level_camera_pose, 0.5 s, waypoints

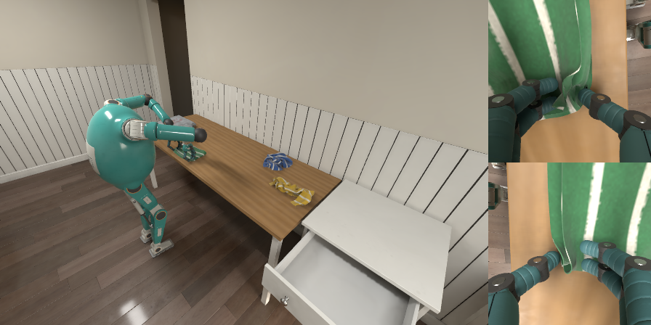R -392 849 1402, 6 100 7, 54 -9 84, 22, tips 0 -19 144, 12 19 146, -12 21 146. L -555 848 1563, 8 100 4, -86 9 -50, 21, tips 0 18 144, 12 -21 146, -12 -19 146. Base. Camera 1666, 2 52 85, 100 -5 0
R402712600506600507554491584022t500500500i500500500m500500500 L361712641508600504414509450021t500500500i500500500m500500500 B500500500

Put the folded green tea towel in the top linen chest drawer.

R402713600506600507554491584000t500516496i500488497m500487497 L361713641508600504414509450000t500486495i500514496m500511497
